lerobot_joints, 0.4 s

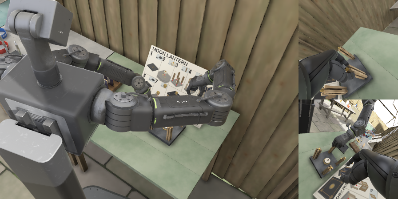R joints 69 61 -85 68 124 -74 -96, 504 -362 1054, 0 0 -100, -3 100 0, 18, tips 12 17 105, 13 61 105, 5 36 62, -8 33 55, -18 33 50. L joints 67 -10 -115 55 119 -34 -63, 410 -188 922, 3 0 -100, 32 95 0, 7, tips 13 -25 104, 13 -53 105, 6 -38 54, -8 -35 48, -18 -35 44. Torso joints 916. Base. Camera -366 -459 2020, 61 22 -76, 35 -94 1
{"right_j1.pos": 69.1, "right_j2.pos": 60.7, "right_j3.pos": -85.0, "right_j4.pos": 67.8, "right_j5.pos": 124.3, "right_j6.pos": -73.8, "right_j7.pos": -95.8, "right_grip.pos": 23, "right_thumb_x.pos": 12.5, "right_thumb_y.pos": 17.4, "right_thumb_z.pos": 104.6, "right_index_x.pos": 12.8, "right_index_y.pos": 60.9, "right_index_z.pos": 105.2, "right_middle_x.pos": 5.5, "right_middle_y.pos": 36.2, "right_middle_z.pos": 62.4, "right_ring_x.pos": -8.4, "right_ring_y.pos": 33.3, "right_ring_z.pos": 54.9, "right_little_x.pos": -18.1, "right_little_y.pos": 33.0, "right_little_z.pos": 50.2, "left_j1.pos": 67.1, "left_j2.pos": -9.9, "left_j3.pos": -115.5, "left_j4.pos": 54.8, "left_j5.pos": 119.1, "left_j6.pos": -34.3, "left_j7.pos": -63.4, "left_grip.pos": 9, "left_thumb_x.pos": 13.0, "left_thumb_y.pos": -25.4, "left_thumb_z.pos": 104.4, "left_index_x.pos": 12.9, "left_index_y.pos": -53.1, "left_index_z.pos": 105.0, "left_middle_x.pos": 5.9, "left_middle_y.pos": -37.6, "left_middle_z.pos": 54.0, "left_ring_x.pos": -8.2, "left_ring_y.pos": -35.3, "left_ring_z.pos": 48.5, "left_little_x.pos": -18.3, "left_little_y.pos": -34.9, "left_little_z.pos": 43.7, "t1.pos": 915.8, "forward.pos": 0.0, "left.pos": 0.0, "turn_left.pos": 0.0}

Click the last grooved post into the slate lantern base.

{"right_j1.pos": 69.3, "right_j2.pos": 60.7, "right_j3.pos": -85.0, "right_j4.pos": 67.8, "right_j5.pos": 124.2, "right_j6.pos": -73.9, "right_j7.pos": -95.6, "right_grip.pos": 23, "right_thumb_x.pos": 12.6, "right_thumb_y.pos": 17.3, "right_thumb_z.pos": 104.6, "right_index_x.pos": 12.7, "right_index_y.pos": 61.0, "right_index_z.pos": 105.3, "right_middle_x.pos": 5.4, "right_middle_y.pos": 36.2, "right_middle_z.pos": 62.0, "right_ring_x.pos": -8.4, "right_ring_y.pos": 33.3, "right_ring_z.pos": 54.9, "right_little_x.pos": -17.9, "right_little_y.pos": 33.0, "right_little_z.pos": 50.3, "left_j1.pos": 66.3, "left_j2.pos": -9.9, "left_j3.pos": -114.2, "left_j4.pos": 54.5, "left_j5.pos": 115.7, "left_j6.pos": -34.9, "left_j7.pos": -60.5, "left_grip.pos": 0, "left_thumb_x.pos": 15.1, "left_thumb_y.pos": -41.7, "left_thumb_z.pos": 98.8, "left_index_x.pos": 15.9, "left_index_y.pos": -38.1, "left_index_z.pos": 100.0, "left_middle_x.pos": 5.7, "left_middle_y.pos": -37.6, "left_middle_z.pos": 53.2, "left_ring_x.pos": -9.1, "left_ring_y.pos": -36.1, "left_ring_z.pos": 48.3, "left_little_x.pos": -18.2, "left_little_y.pos": -35.2, "left_little_z.pos": 43.4, "t1.pos": 914.2, "forward.pos": 0.0, "left.pos": 0.0, "turn_left.pos": 0.0}
